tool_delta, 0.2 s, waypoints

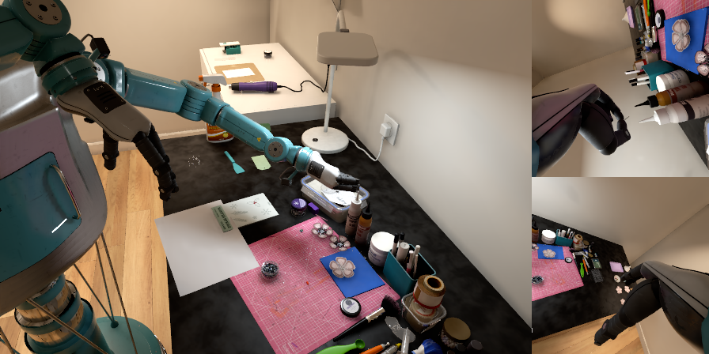R -182 311 420, 0 100 0, 87 0 -50, 96, tips 15 -12 123, 21 106 124, 4 106 125. L 237 576 738, 92 36 15, -25 25 94, 0, tips 17 -38 106, 19 -53 107, 6 -44 69. Camera 754, 0 60 80, 100 0 0

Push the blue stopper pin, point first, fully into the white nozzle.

R500500500 L502500495500506482500t500498499i500501499m500500500
